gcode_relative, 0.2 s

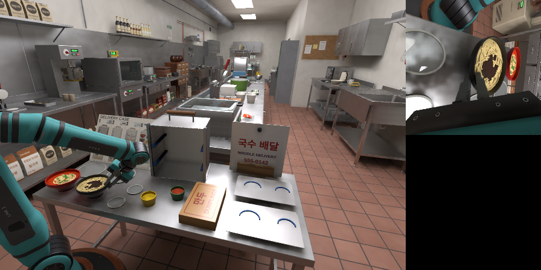R 308 -147 54, -10 69 -71, -9 71 70, 13. Base. Camera -495 -644 634, 93 6 -36, 6 -100 1

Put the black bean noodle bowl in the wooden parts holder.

G91 G1 X-0.2 Y-0.6 Z8.1 A0.0 B0.0 C0.0 S0.2
